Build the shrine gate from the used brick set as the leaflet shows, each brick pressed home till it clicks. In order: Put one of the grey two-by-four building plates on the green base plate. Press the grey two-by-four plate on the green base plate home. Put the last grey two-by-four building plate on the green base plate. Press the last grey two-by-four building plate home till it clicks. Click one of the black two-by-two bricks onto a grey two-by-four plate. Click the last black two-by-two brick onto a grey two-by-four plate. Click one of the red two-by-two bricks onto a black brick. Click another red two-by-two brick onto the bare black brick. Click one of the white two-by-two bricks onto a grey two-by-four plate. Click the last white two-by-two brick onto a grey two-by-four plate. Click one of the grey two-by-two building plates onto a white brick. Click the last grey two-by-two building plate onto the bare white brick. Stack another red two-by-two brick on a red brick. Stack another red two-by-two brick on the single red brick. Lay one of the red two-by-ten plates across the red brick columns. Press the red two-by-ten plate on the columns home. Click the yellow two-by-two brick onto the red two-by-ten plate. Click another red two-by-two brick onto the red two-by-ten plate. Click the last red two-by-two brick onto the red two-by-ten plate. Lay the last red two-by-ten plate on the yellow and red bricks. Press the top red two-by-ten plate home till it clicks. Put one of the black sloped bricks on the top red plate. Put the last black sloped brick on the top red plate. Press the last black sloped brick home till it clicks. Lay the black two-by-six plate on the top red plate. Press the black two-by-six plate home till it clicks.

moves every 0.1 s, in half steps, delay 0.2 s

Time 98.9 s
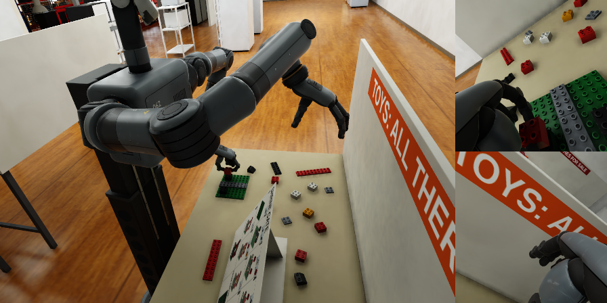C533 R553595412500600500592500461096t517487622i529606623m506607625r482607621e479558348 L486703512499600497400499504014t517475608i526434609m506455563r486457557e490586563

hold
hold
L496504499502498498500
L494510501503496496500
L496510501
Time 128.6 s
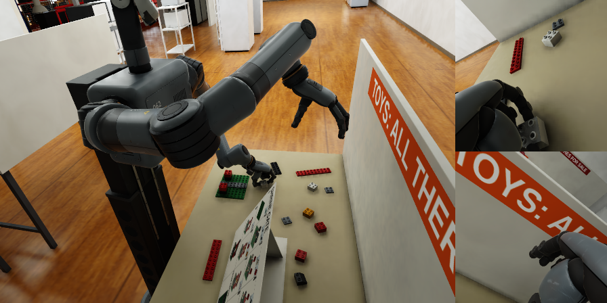C533 R553595412500600500592500461096t517487622i529606623m506607625r482607621e479558348 L525713496500600500408500460014t517476607i526434609m506456572r487460564e463621556

L440470473500532500500m500500497r500500497e497464524
L427488466498538500500e496468520
L427500466498538502500i499517491m500500497r500499497
R500500500 L435506470500534502500
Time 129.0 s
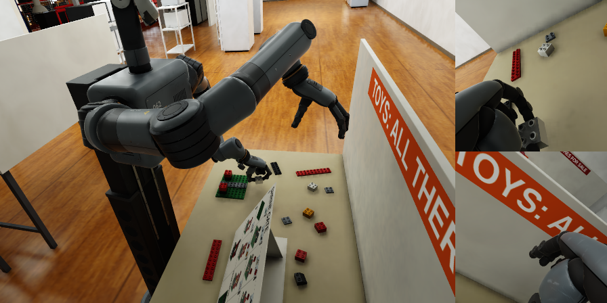C533 R553595412500600500592500461096t517487622i529606623m506607625r482607621e479558348 L517704493500600500404500473014t517475608i526434609m506456568r487460560e462615560

L446510474500526500500
L457514481498518500500m500499498r500499499
L470518488498510502500
L483518492
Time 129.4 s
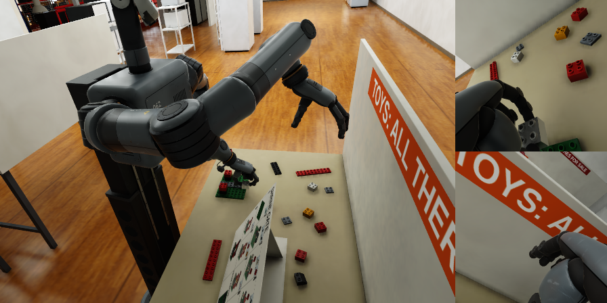C533 R553595412500600500592500461096t517487622i529606623m506607625r482607621e479558348 L504705486500600500400500497014t517475608i526434609m506456565r487459558e460612562

hold
L498504500
hold
hold
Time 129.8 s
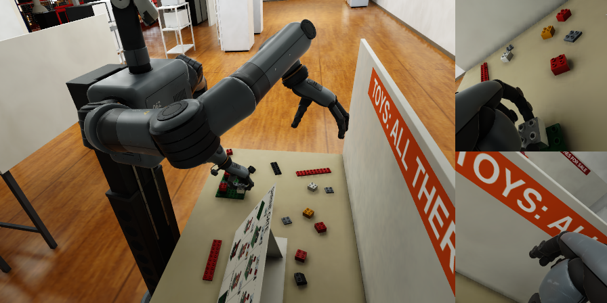C533 R553595412500600500592500461096t517487622i529606623m506607625r482607621e479558348 L499708484499600499400500502014t517475608i526434609m506455564r487458557e458614561

L500506500500500498500
L500512502503500496500
L500516502
L500516502
L500514500
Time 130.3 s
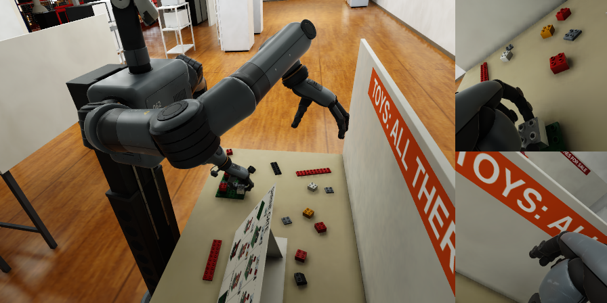C533 R553595412500600500592500461096t517487622i529606623m506607625r482607621e479558348 L499710485501600500400501502014t517475608i526434609m506455564r487458557e458615560

L500514500
L500518502
L500518502e505506497
L498518502
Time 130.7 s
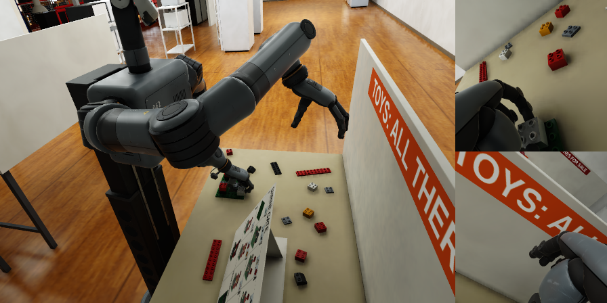C533 R553595412500600500592500461096t517487622i529606623m506607625r482607621e479558348 L499712485501600500400501502014t516475608i526434609m506455564r487458557e457616559

hold
hold
L499514504
hold
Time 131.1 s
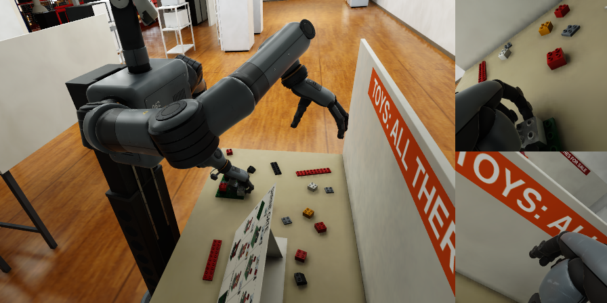C533 R553595412500600500592500461096t517487622i529606623m506607625r482607621e479558348 L499713485502600499400502502014t515475607i526433609m506455564r487458557e458616559

L500508502
L500502500t503489497i499513495r500499500
L500500500t501496499i500505499
L500498500t500501500i500499500r500501500
Lt500502500r500501500
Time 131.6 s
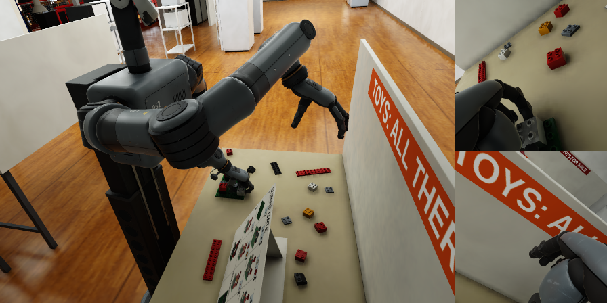C533 R553595412500600500592500461096t517487622i529606623m506607625r482607621e479558348 L499713485501600500400501502014t515475607i526434609m506455564r487458557e458616559

L500496500t500502499i500498499
L500482500t500503499i500498499
L502468498500498500500t500506501i501493500m500500502r500500502
L516458499500494500500t501506500m500501505r500501505
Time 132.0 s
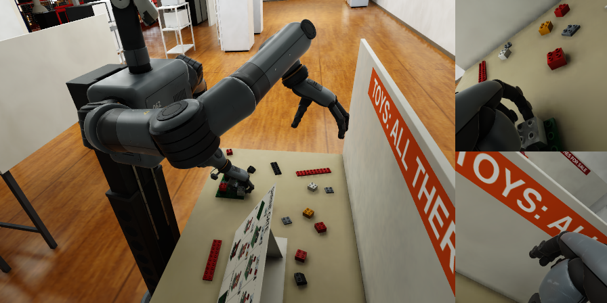C533 R553595412500600500592500461096t517487622i529606623m506607625r482607621e479558348 L499712485501600500400501502017t515477607i526432609m506455564r487458557e458616559

L535454499500488500500t501503500m500500506r500501505
L562466497500478500500t501501500m500500506r500501506e520512494
L589482494500470500500t501500500m500500506r500500505e529534479
L608494494500462500500r500500504e530554463
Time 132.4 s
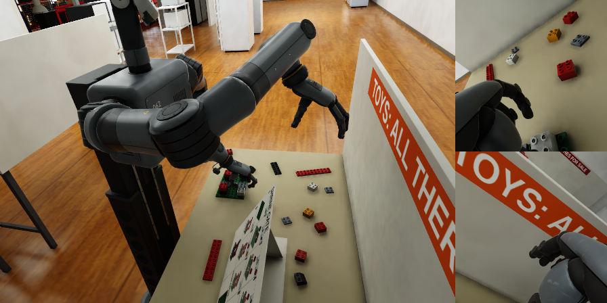C533 R553595412500600500592500461096t517487622i529606623m506607625r482607621e479558348 L503704484501600500400501497026t516483607i527425609m506456568r487459561e458613561

L618498494502454500500m500500503e533568448
L622498493502450500500e540574435
L622498493500448500500e548570426
L616498493500450500500e553560423
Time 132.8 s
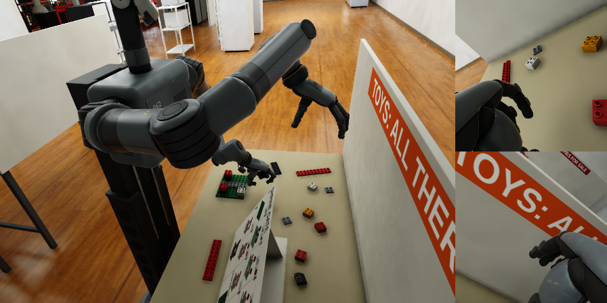C533 R553595412500600500592500461096t517487622i529606623m506607625r482607621e479558348 L524702484501600500405501470026t517483607i527425609m506456574r487460566e465624554

L609498494500454500500e559548422
L599498494500462500500
L591498494502468500500
L578498496502474498500
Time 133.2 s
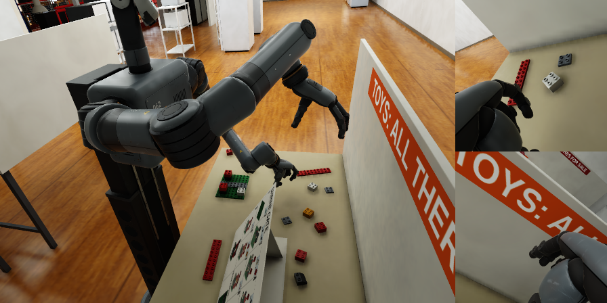C533 R553595412500600500592500461096t517487622i529606623m506607625r482607621e479558348 L549702482500600500422500437026t517483607i527425609m506456575r487460566e476636538

L568500498500478498500
L556506497500484500500
L545508499500488500500
L529514498500494498500
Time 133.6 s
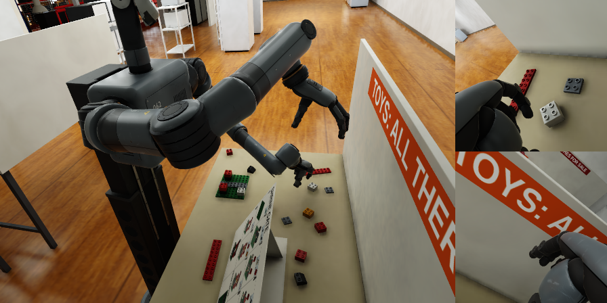C533 R553595412500600500592500461096t517487622i529606623m506607625r482607621e479558348 L567702481500600500437500423026t517483607i527425609m506456575r487460567e487640525

L516516499
L506510499
hold
hold
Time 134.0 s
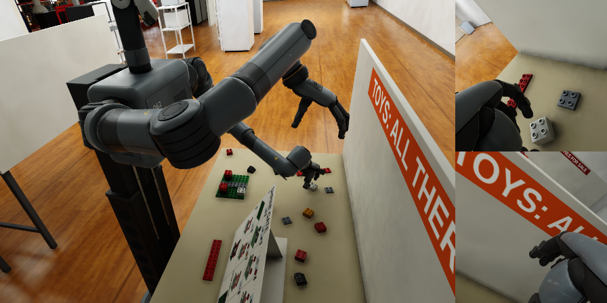C533 R553595412500600500592500461096t517487622i529606623m506607625r482607621e479558348 L574704481500600500441500419026t517483607i527425609m506456575r487460567e492641519

L504506509e505494505
L510514519500498500500e507494508
L512520519
L511526517
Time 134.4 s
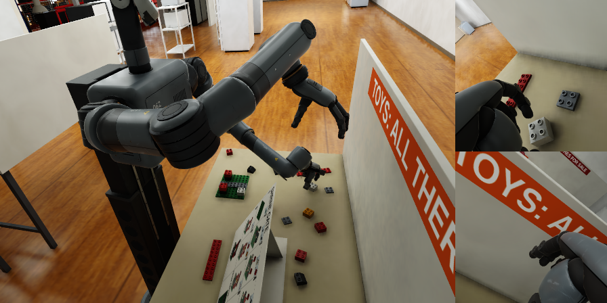C533 R553595412500600500592500461096t517487622i529606623m506607625r482607621e479558348 L574705481500600500441500419026t517483607i527425609m506456575r487460567e492640520

L506528509
L501526504t501497500i500503500
L500520500t500495500i499505500
L500514500
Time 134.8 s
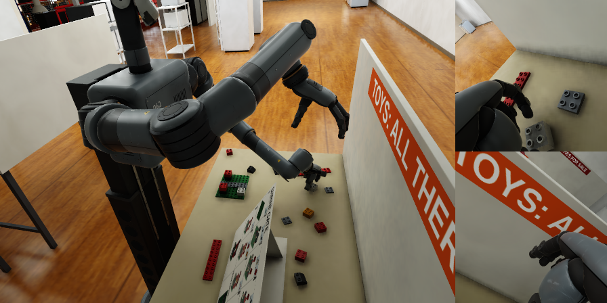C533 R553595412500600500592500461096t517487622i529606623m506607625r482607621e479558348 L577711485500600500442500419026t517483607i527425609m506456575r487460567e493640519

L500508500t500497500i500505500
Lt500498500i499505500
Lt500498500i499505500
Lt500501500i500501500
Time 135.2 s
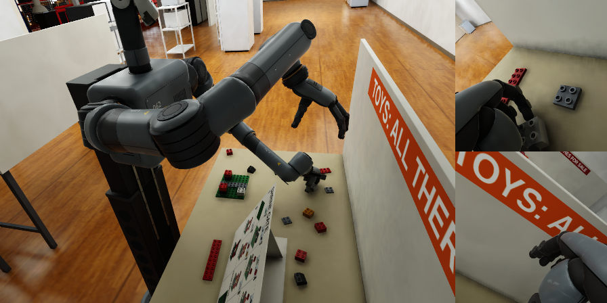C533 R553595412500600500592500461096t517487622i529606623m506607625r482607621e479558348 L577714485500600500442500419019t517478607i526430609m506456575r487460567e493640518

Lt501496499i500505498m500500499r500500499
Lt501489497i499510495m500500497r500500497
L500498500t502485495i499514492
L500484500i499513493m500500497r500500497
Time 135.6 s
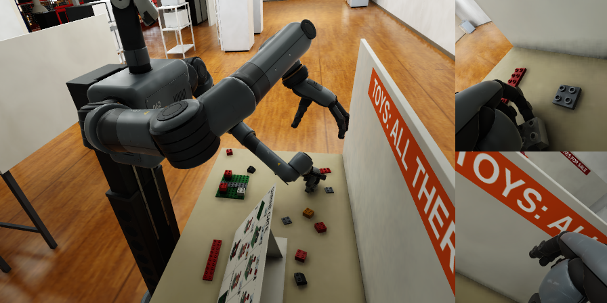C533 R553595412500600500592500461096t517487622i529606623m506607625r482607621e479558348 L577714485500600500442500419017t517478607i526433609m506456575r487460566e493640518

L496468501t502484495i499516492m500500497r500500497
L482458507500504500500m500500497r500500497
L465456511500512500500m500500497r500500497
L436468521500522500500m500500497r500500497e452486572
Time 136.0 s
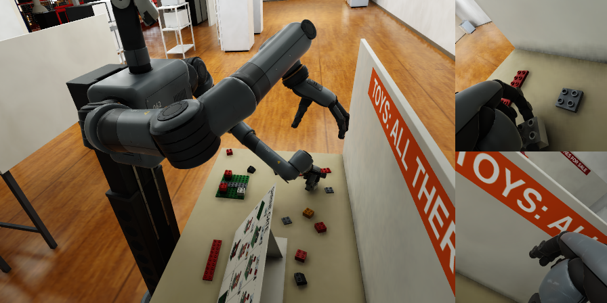C533 R553595412500600500592500461096t517487622i529606623m506607625r482607621e479558348 L576711485500600500442500419014t517476607i526434609m506456571r487459562e493640519

L412484529500532500500e435476589
L395496533500540500500m500500497r500499498e422462598
L388502536500546500500e418446599
L384504539498550500500e422428600
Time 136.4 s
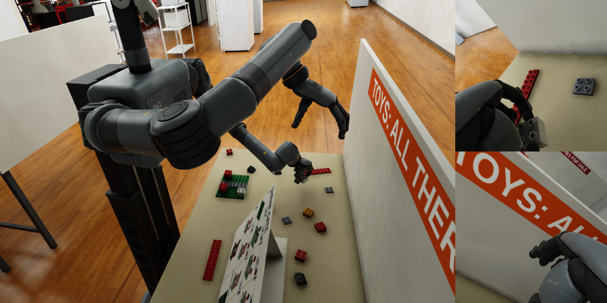C533 R553595412500600500592500461096t517487622i529606623m506607625r482607621e479558348 L564704489500600500430501428014t516475608i526433609m506456567r487459559e483637533

L384504537498552502500m500499498r500499499e430414592
L388504536500550502500e441408578
L397504534500546500500e454408562
L404504531498540500500e464414548
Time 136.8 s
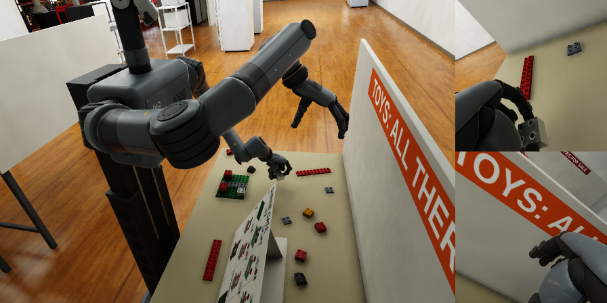C533 R553595412500600500592500461096t517487622i529606623m506607625r482607621e479558348 L540704497501600500409500458014t516475608i526433609m506455564r487458557e466623554

L413502527498534502500
L426504523500528502500
L437506519500522500500
L447508518500516500500
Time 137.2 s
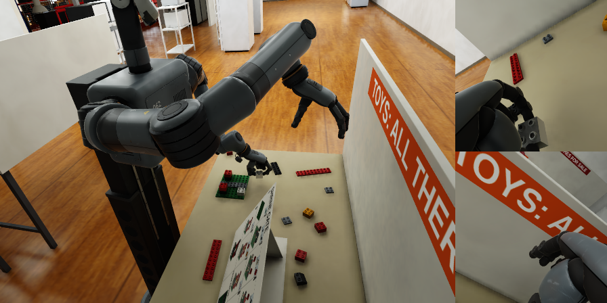C533 R553595412500600500592500461096t517487622i529606623m506607625r482607621e479558348 L519705504500600499401500488015t516475608i526433609m506455563r486458557e458605565

L458510516498512500500e489478506
L471516510
L484518507
hold
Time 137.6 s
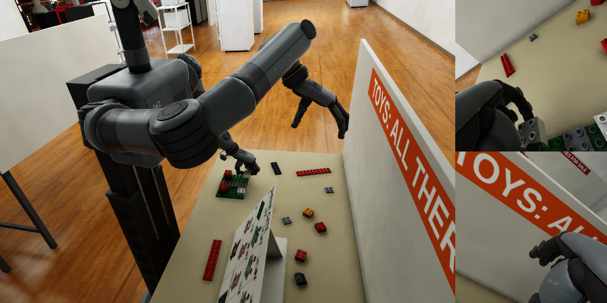C533 R553595412500600500592500461096t517487622i529606623m506607625r482607621e479558348 L507706507500600499400500501015t516475608i526433609m506455563r486458557e453598567

L500504502
hold
hold
L500506500502498500500
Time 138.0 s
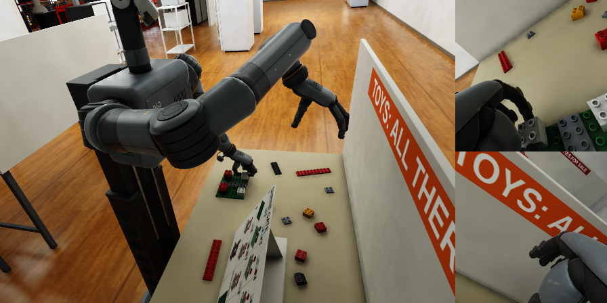C533 R553595412500600500592500461096t517487622i529606623m506607625r482607621e479558348 L505709508500600499400500502015t516475608i526433609m506455563r486458557e452598567

L498512500
L498514500
L500514500
L500514500
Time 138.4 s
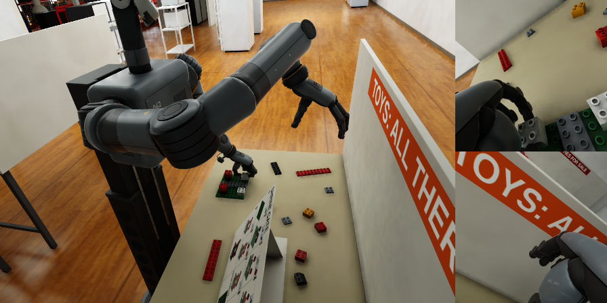C533 R553595412500600500592500461096t517487622i529606623m506607625r482607621e479558348 L505710508500600500400500501015t516475608i526433609m506455563r486458557e451600566

L498514502
L497518504
L497520504
hold
